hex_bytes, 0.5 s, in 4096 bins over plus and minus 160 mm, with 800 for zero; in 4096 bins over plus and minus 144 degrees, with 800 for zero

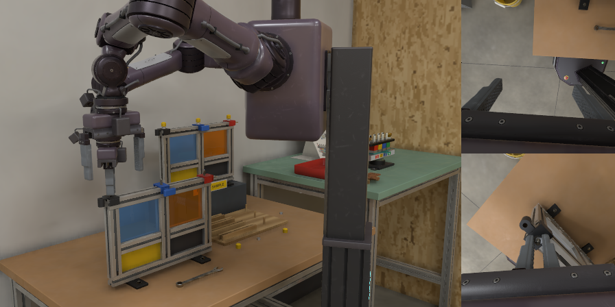R -324 343 1294, 0 100 0, -12 0 99, 12. L -247 228 1028, 0 100 0, 72 0 69, 110. Base. Camera 1344, 0 19 98, 100 1 0

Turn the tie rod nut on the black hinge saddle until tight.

7FC8028048047FFB85FFF800800800800800800000800800800
